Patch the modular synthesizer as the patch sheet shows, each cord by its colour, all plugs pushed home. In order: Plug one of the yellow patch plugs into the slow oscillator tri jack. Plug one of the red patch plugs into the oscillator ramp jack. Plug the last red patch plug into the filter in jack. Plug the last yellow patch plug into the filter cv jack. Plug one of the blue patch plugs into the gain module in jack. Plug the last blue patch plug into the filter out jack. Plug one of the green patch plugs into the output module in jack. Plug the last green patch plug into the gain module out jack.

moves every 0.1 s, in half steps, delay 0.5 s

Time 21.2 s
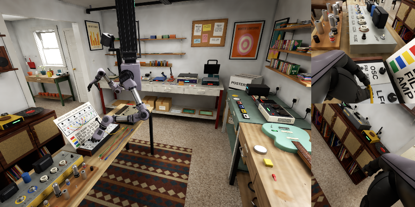C522 R320625669500600500401500489096t515488623i526605624m505606625r484606622l460602603e379638712 L360691522445578530518476595000t515464625i521446626m505456574r489460566l473462559e473645543

L500502500m500500497r500500497l500500498
L500504500t501490497m500500497l500500498
L502510500m500500497r500500497l500500498
L504514500t501488497i499509496m500500497r500499497l500499498
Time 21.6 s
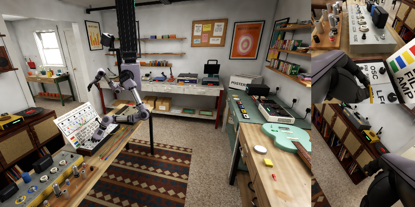C522 R320625669500600500401500489096t515488623i526605624m505606625r484606622l460602603e379638712 L360691522445578530518476595000t514463624i521448626m505456572r489460564l473462557e473645543

L504518500t502487496i499511495m500500497l500499498
L504520502t502486495i499511495m500500497r500499498l500499498
L506518502t503484495i499511495m500500497r500499498l500499498
L506520502m500499498
Lr500499499l500499499
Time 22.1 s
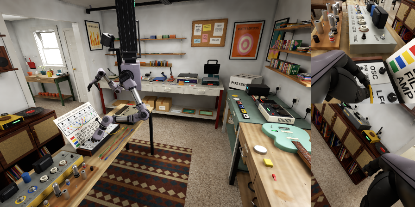C522 R320625669500600500401500489096t515488623i526605624m505606625r484606622l460602603e379638712 L360692522444578530518476595000t514463625i521448626m505456568r489460560l473462555e473645544

Lr500498499l500499499
hold
hold
L502510502t502486495i499509496r500501501l500500501
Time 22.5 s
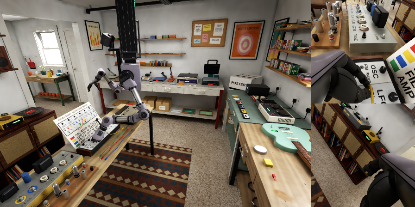C522 R320625669500600500401500489096t515488623i526605624m505606625r484606622l460602603e379638712 L360693521444577530519476595000t514464625i521450625m505456564r488459557l473461552e473645544

L500502500t501493498i500501499m500501505r500502504l500501504
L500502500t501502499i501492500m500500506r500502506l501502506
Lt501505500i501489501m500502508r500503507l500501506
L500502500t501505500i501488501m500500507r500502507l500501504
Lt501504500i501494501m500500505r500501505l500501503
Lt500501500
